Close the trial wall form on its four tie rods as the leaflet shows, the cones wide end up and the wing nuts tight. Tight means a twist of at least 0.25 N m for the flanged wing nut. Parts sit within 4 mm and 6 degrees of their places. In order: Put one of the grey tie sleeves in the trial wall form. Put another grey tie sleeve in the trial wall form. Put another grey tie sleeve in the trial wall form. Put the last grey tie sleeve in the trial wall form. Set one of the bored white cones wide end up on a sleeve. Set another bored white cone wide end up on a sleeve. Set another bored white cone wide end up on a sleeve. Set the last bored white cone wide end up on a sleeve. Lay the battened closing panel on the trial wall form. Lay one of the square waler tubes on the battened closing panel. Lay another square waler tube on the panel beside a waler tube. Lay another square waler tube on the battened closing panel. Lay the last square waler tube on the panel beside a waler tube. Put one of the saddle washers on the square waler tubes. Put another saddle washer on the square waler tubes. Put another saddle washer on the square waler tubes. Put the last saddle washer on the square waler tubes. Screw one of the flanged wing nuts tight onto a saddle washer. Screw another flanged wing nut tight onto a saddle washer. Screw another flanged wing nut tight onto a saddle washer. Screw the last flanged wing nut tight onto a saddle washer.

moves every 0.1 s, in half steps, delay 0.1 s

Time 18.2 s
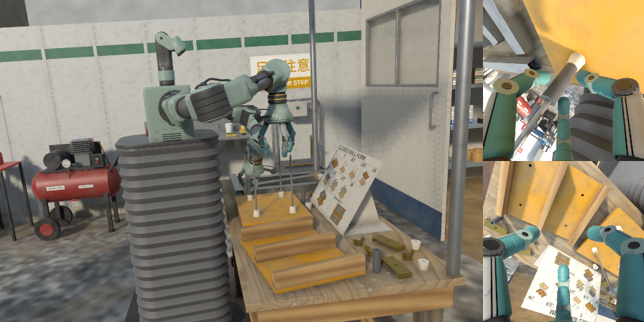C512 R526556542500600500479500598070t500457647i537521646m463521646e478511493 L501615658480584551531554422041t500528646i525486647m475486647e505539694

L520382435496496500500
L513356455492490498500e511412485
L506338474490484495500
L498326502486476493500
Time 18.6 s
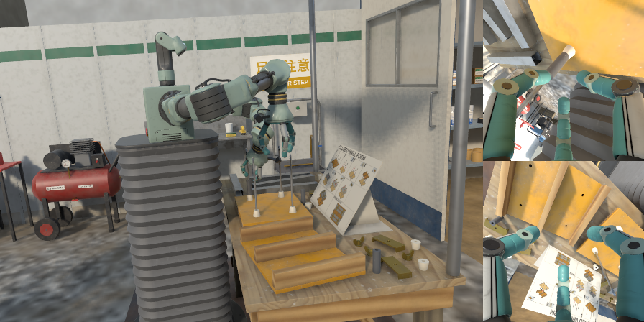C512 R526556542500600500479500598070t500457647i537521646m463521646e478511493 L505599647480585549533553422041t500528646i525486647m475486647e508528686

L490326529482472491500
L482340569481470491500
L474362605481468489500e463434652
L466392638481466487500e443458679
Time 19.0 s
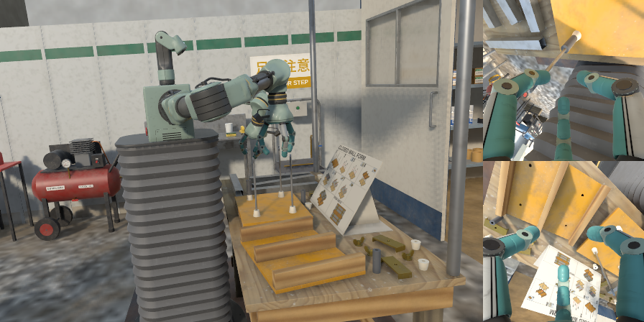C512 R526556542500600500479500598070t500457647i537521646m463521646e478511493 L505573649478590539545545423041t500528646i525486647m475486647e507512696

L461418660481464485500e422480694
L456440672481464485500
L456456678483464483500
L454468678483464483500
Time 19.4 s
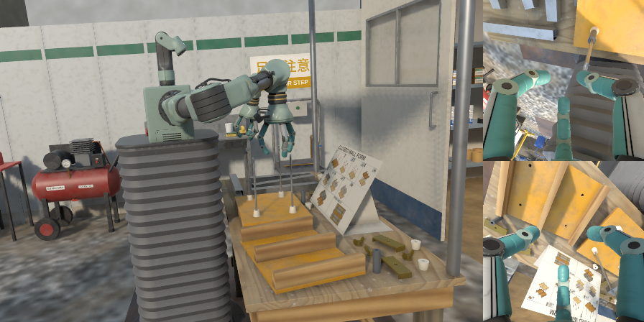C512 R526556542500600500479500598070t500457647i537521646m463521646e478511493 L500558671479595524562532428041t500528646i525486647m475486647e497507726

L454476676485464481500
L456482662487468483500
L459488646489472485500
L464492630491476487500
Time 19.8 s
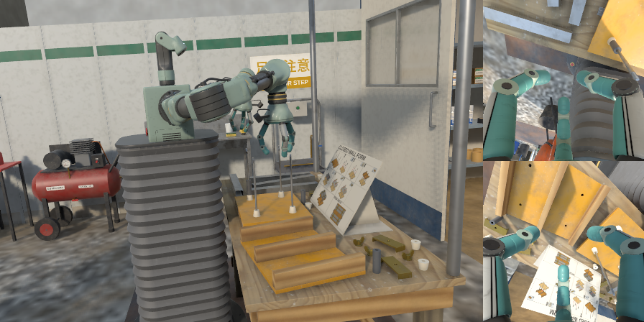C512 R526556542500600500479500598070t500457647i537521646m463521646e477511493 L493554698485598512577519439041t500528646i525486647m475486647e473507754

L467494626491476487500
L466496638493476486500
L461498654493474484500
L456504664493476484500
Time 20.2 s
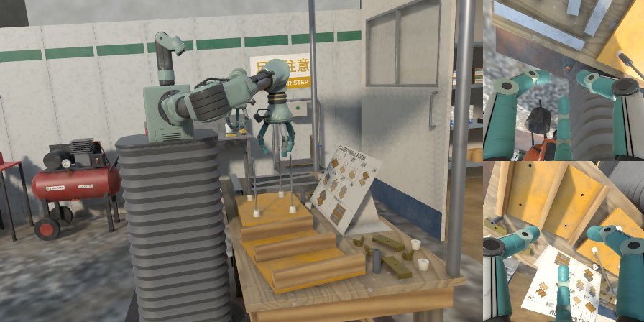C512 R526556542500600500479500598070t500457647i537521646m463521646e477511493 L489553718491599505586510449041t500528646i525486647m475486647e449509767

L457508658495478486500
L464514628497484490500
L475514593498490494500
L485512551
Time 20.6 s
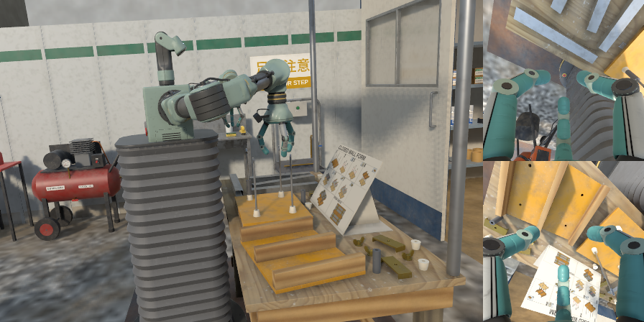C512 R526555542500600500479500598070t500457647i537521646m463521646e477511493 L483554742498600500592501460041t500528646i525486647m475486647e423512773

L495506524
L498500508
hold
hold
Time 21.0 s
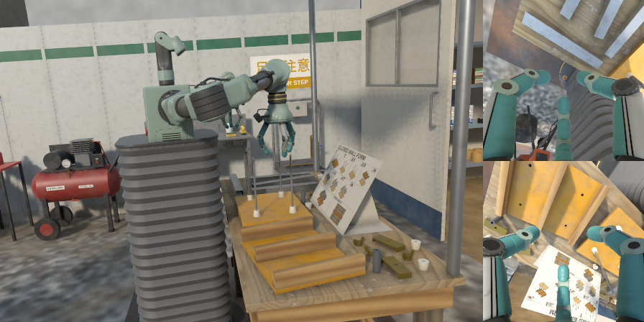C512 R526556542500600500479500598070t500457647i537521646m463521646e478511493 L481556749500600500592500462041t500528646i525486647m475486647e418514774

hold
hold
hold
L500498498
L500500496
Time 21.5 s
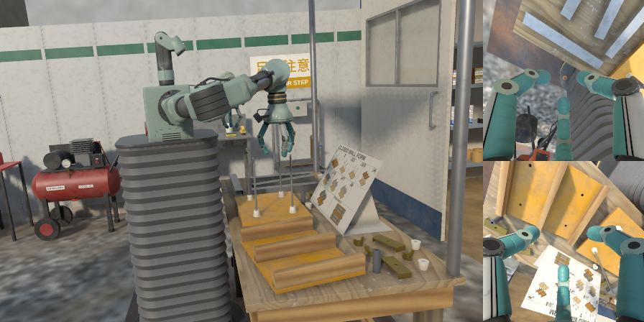C512 R526556542500600500479500598070t500457647i537521646m463521646e478511493 L481556749500600500593500462041t500528646i525486647m475486647e418514774

hold
hold
hold
hold
B499501503
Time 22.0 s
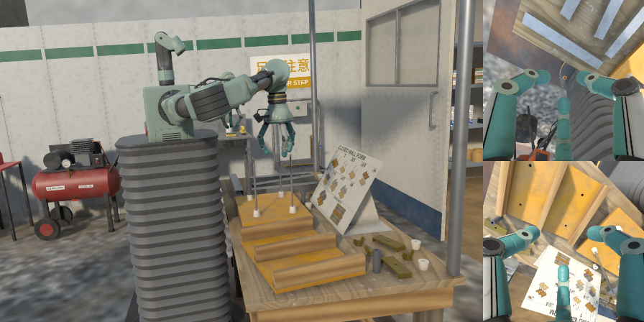C512 R526556542500600500479500598070t500457647i537521646m463521646e478511493 L482556749500600500593500462041t500528646i525486647m475486647e418514774

B498503513
B495506527
B492509542
L493498505 B490513554
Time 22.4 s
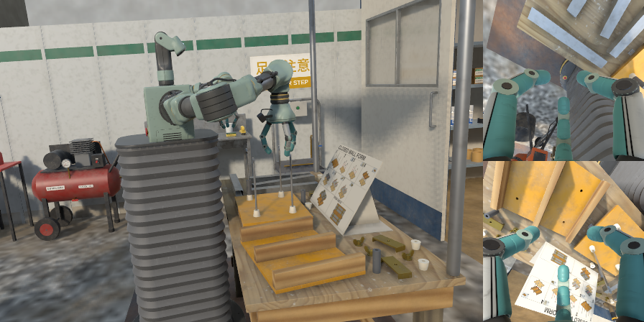C512 R529556548500600501474499597070t500457647i537521646m463521646e481511496 L474556752499600500594501467041t500528646i525486647m475486647e412514774

B488515565
B486517572
B485517577
B485518579
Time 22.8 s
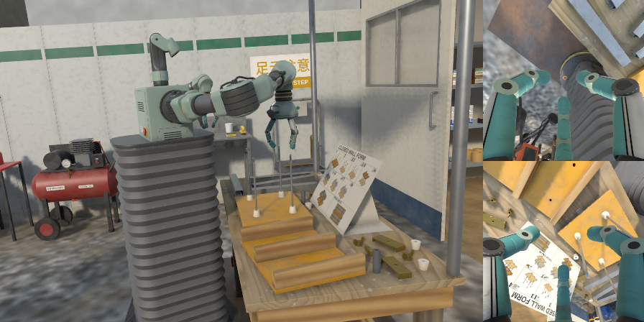C512 R535555576500600500456500590070t500457647i537521646m463521646e497511513 L443556766499600500599500485041t500528646i525486647m475486647e380514775

B485517577
B486516573
B488514565
B490513555
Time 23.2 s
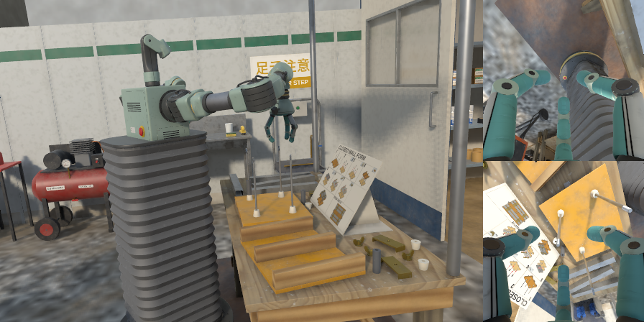C512 R535555607500600500438500579070t500457647i537521646m463521646e512511538 L405556773500600500600500506041t500528646i525486647m475486647e341514769

B492510543
B494507529
B497503515
B501500509
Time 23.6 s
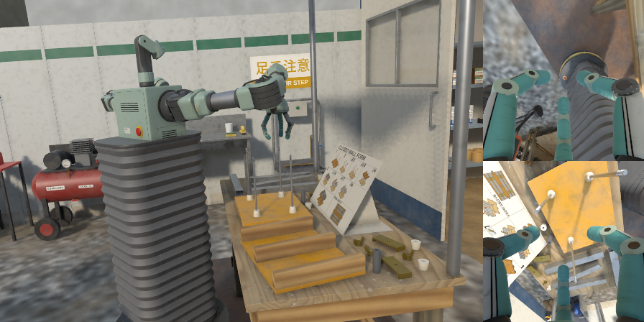C512 R533555623500600500430500571070t500457647i537521646m463521646e518511555 L385556774500600499598500517041t500528646i525486647m475486647e319514761

B504499516
B507498530
B510498545
B512497557
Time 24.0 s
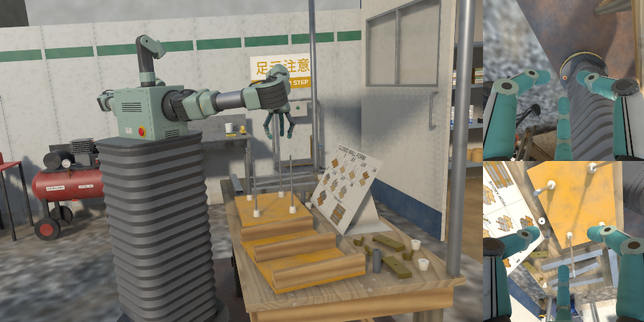C512 R536556631500600500426500567070t500457647i537521646m463521646e523511562 L379556773500600500597500523041t500528646i525486647m475486647e314514758

B514497567
R496496499 B516497574
B517497578
B517497580
